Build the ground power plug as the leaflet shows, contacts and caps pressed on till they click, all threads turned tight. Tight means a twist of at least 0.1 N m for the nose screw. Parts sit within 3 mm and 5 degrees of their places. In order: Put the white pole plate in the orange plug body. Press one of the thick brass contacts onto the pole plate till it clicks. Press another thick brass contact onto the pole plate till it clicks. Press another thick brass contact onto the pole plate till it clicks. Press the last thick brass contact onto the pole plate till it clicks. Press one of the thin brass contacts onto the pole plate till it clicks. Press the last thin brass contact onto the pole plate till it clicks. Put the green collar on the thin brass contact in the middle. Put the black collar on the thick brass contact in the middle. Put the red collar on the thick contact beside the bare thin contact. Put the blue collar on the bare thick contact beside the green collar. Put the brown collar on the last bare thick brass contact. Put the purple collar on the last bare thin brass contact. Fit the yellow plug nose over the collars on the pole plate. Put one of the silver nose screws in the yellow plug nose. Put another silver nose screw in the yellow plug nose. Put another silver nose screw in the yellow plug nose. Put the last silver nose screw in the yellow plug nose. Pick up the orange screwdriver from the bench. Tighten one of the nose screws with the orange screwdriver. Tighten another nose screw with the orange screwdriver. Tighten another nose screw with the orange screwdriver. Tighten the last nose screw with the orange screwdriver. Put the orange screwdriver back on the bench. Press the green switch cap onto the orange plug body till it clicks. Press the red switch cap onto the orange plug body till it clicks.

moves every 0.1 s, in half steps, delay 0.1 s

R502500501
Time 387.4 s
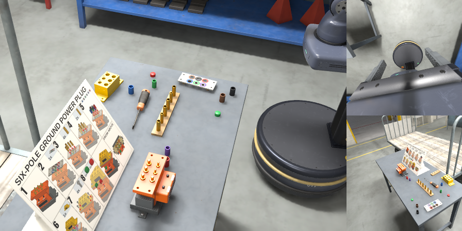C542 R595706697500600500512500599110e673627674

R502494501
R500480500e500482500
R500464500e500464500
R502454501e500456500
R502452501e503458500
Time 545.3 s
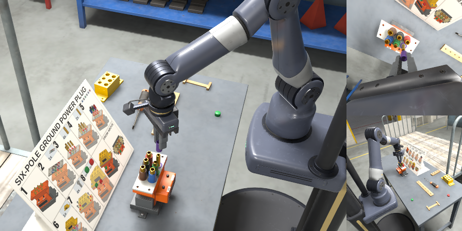C542 R502722453501600500451500587018e568621485

hold
hold
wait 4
R502508501
R500516503
R500518503
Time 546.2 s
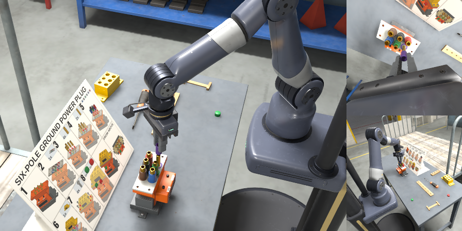C542 R501724453501600500451500587018e567621484

R502514501
R502508501
hold
hold
hold
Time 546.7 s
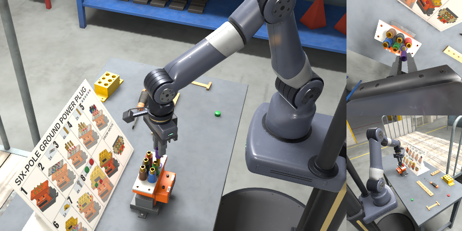C542 R501728453501600500451500587018e565622483

R502512501
R502528501
R502538501
R500538503
R500528503
R503518502
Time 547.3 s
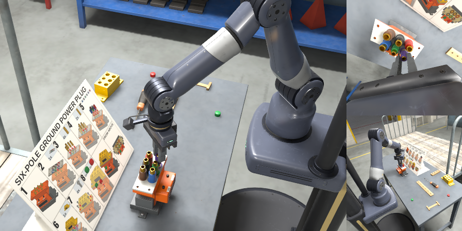C542 R501734453501600500451500587018e562625482

hold
R502500501
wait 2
R502500501499500502510
R502500501499500502507
hold
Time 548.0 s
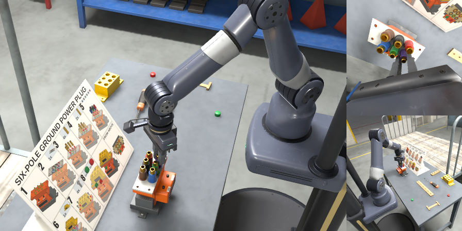C542 R501737453500600500451500587018e561625481

hold
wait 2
R500484503
R499468504500498500500
R496450515
R489440532500496500500
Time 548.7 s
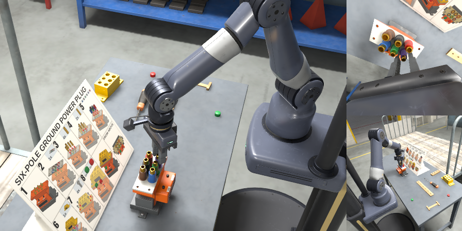C542 R501735453500600500451500587025e562624482

R474444561500492500500
R462460584500488500540
R458482596500486500540
R457502598500484500540
R455516601500484500540
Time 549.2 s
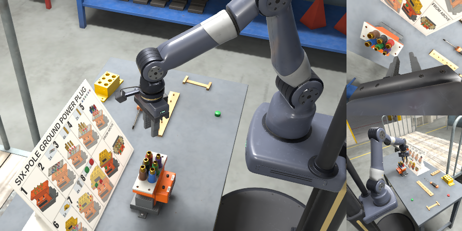C542 R495723468500600499444501583030e564621491

R456524602502486501535
R456526599502486501500
R457528598502486501500
R457528600500486500500
R457526600500486500500
